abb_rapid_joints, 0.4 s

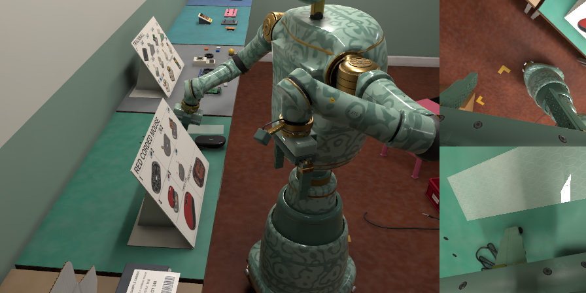R joints 15 49 -30 113 64 -102 1, 409 -335 14, 24 -11 -96, -89 36 -27, 0. L joints 94 90 -68 118 151 -137 82, 339 441 327, 0 0 -100, 0 -100 0, 110. Torso joints 355. Base. Camera 724 1137 903, -26 -81 -53, -95 31 -1
T_ROB_R: MoveAbsJ [14.7,49.2,-30.0,113.4,64.4,-102.1,1.5], vmax, fine, tool0;
T_ROB_R: g_MoveTo 0.0;
T_ROB_L: MoveAbsJ [94.4,89.8,-68.5,118.3,151.3,-136.7,81.7], vmax, fine, tool0;
T_ROB_L: g_MoveTo 110.0;
Set_torso [355.0];
Set_base [0.0,0.0,0.0];

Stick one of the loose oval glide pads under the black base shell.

T_ROB_R: MoveAbsJ [11.4,50.3,-30.7,117.6,63.9,-102.9,4.9], vmax, fine, tool0;
T_ROB_L: MoveAbsJ [94.4,89.8,-68.4,118.4,151.4,-136.9,81.9], vmax, fine, tool0;
Set_base [0.1,0.0,0.0];
